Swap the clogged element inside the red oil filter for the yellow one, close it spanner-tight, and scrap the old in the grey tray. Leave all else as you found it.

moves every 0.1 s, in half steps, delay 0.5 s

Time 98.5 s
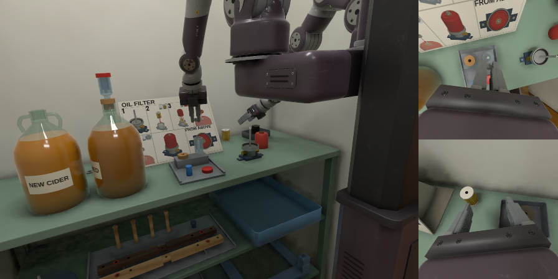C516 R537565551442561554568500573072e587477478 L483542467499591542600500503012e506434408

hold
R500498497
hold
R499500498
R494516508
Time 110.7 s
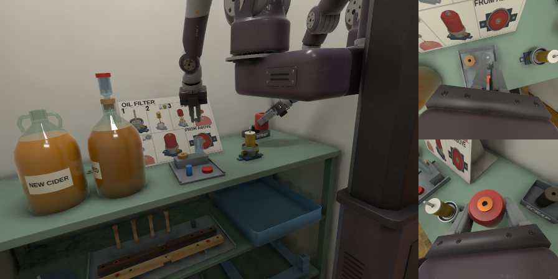C516 R556555518425563520525500597066e603457476 L483542467499591542600500503012e506434408

R462492432500480500500
R461496428500478500500
R460496426500478500500
R460496426498478501500
R461498428498478501500
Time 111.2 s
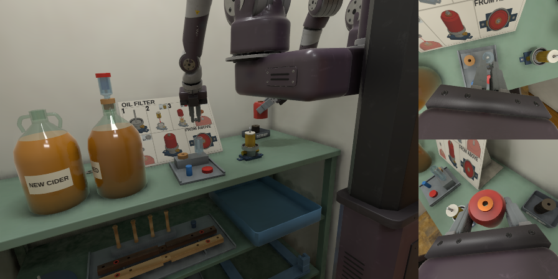C516 R552544513425564515520500598066e602447472 L483542467499591542600500503012e506434408

R462500429500480503500
R471506446500484503500
R481512463500488503500
R491510481
hold
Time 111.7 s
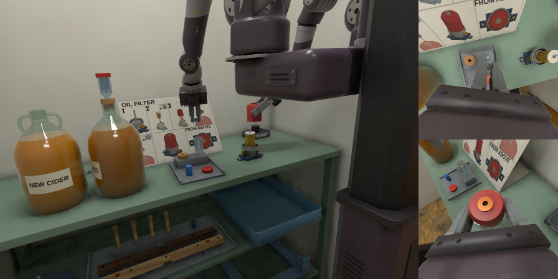C516 R540544493423564499499500600066e594444466 L483542467499591542600500503012e506434408

hold
hold
R503514497
R502532499
R502544499
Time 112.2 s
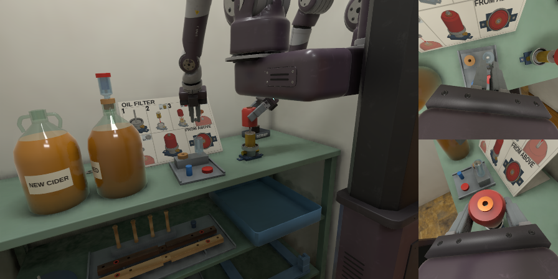C516 R535546484423563492490500599066e591446464 L483542467499591542600500503012e506434408

R502546499
R502548499
R502548499
R503542497
R503530497
R503516500
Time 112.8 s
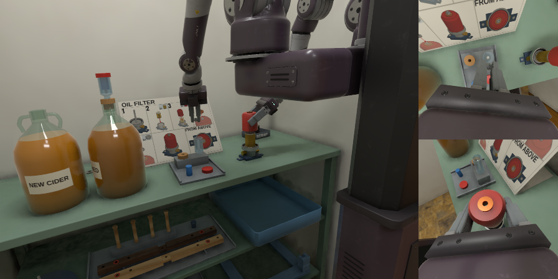C516 R536554484423563492490500599066e590454466 L483542467499591542600500503012e506434408

hold
R502498499
hold
hold
hold
